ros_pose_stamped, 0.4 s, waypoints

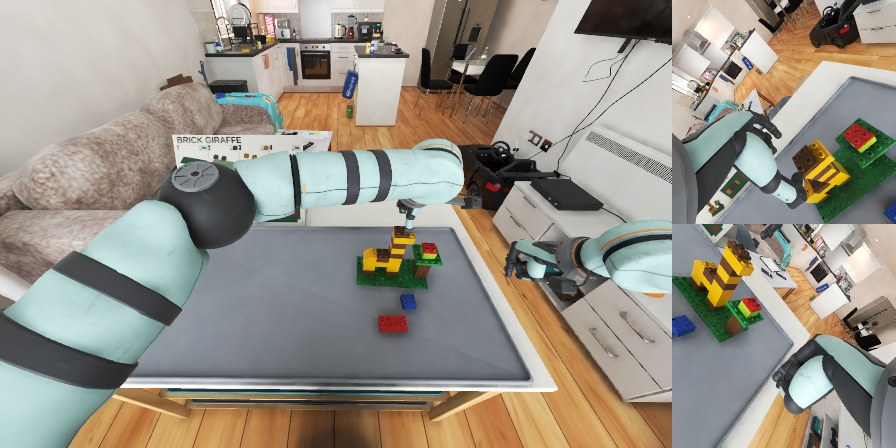R 459 -363 158, 1 0 -100, 99 10 1, 0, tips 17 37 68, 14 40 104, 5 37 62. L 569 -158 209, 0 0 -100, -100 6 0, 36, tips 12 -6 95, 13 -73 95, 5 -36 62. Base. Head 0 31. Camera 188 -3 553, 73 0 -68, 0 -100 0
right_pose: {position: {x: 0.4587, y: -0.3625, z: 0.1582}, orientation: {x: 0.670, y: 0.742, z: 0.003, w: 0.001}}
right_gripper: {position: 0.0000}
right_thumb: {thumb_x: 0.0174, thumb_y: 0.0372, thumb_z: 0.0677}
right_index: {index_x: 0.0144, index_y: 0.0405, index_z: 0.1044}
right_middle: {middle_x: 0.0051, middle_y: 0.0367, middle_z: 0.0624}
left_pose: {position: {x: 0.5687, y: -0.1578, z: 0.2094}, orientation: {x: 0.686, y: -0.727, z: -0.002, w: 0.001}}
left_gripper: {position: 0.0363}
left_thumb: {thumb_x: 0.0122, thumb_y: -0.0059, thumb_z: 0.0950}
left_index: {index_x: 0.0129, index_y: -0.0732, index_z: 0.0952}
left_middle: {middle_x: 0.0053, middle_y: -0.0364, middle_z: 0.0620}
base: {forward: 0.0000, left: 0.0000, turn_left: 0.000}
head: {pan: -0.002, tilt: 0.549}

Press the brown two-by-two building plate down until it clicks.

right_pose: {position: {x: 0.4588, y: -0.3625, z: 0.1581}, orientation: {x: 0.670, y: 0.742, z: 0.003, w: 0.001}}
right_thumb: {thumb_x: 0.0174, thumb_y: 0.0371, thumb_z: 0.0676}
right_index: {index_x: 0.0141, index_y: 0.0410, index_z: 0.1050}
right_middle: {middle_x: 0.0051, middle_y: 0.0366, middle_z: 0.0623}
left_pose: {position: {x: 0.5692, y: -0.1574, z: 0.2096}, orientation: {x: 0.687, y: -0.727, z: -0.002, w: 0.000}}
left_gripper: {position: 0.0297}
left_thumb: {thumb_x: 0.0473, thumb_y: -0.0299, thumb_z: 0.0950}
left_index: {index_x: 0.0148, index_y: -0.0941, index_z: 0.0972}
left_middle: {middle_x: 0.0043, middle_y: -0.0454, middle_z: 0.0881}
base: {forward: 0.0000, left: 0.0002, turn_left: 0.000}
